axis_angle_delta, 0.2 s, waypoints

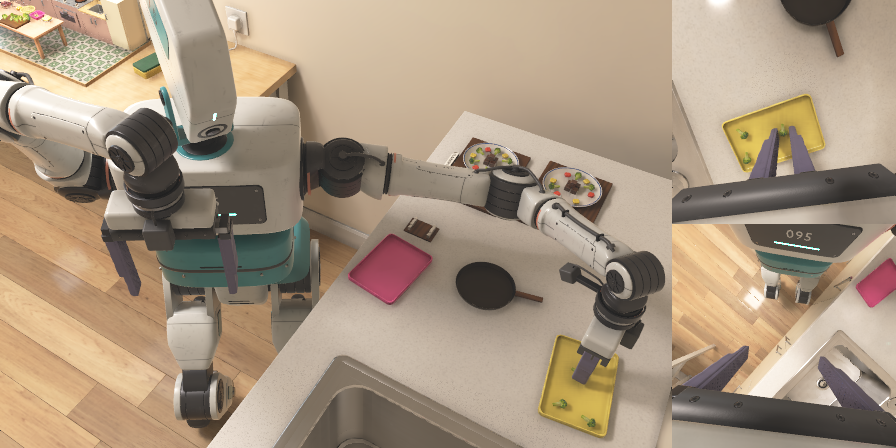R 372 5 278, 0 0 -100, 0 100 0, 128. L 380 648 25, 0 0 -100, -80 59 0, 19. Base. Camera 929 210 991, -68 1 -73, 2 100 0

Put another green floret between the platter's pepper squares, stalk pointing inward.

right position: 0.0 0.0 0.0
left position: 0.0 0.0 -0.2; rotation: -0.68 -0.08 0.73 0.1
base: 0.0 0.0 0.0
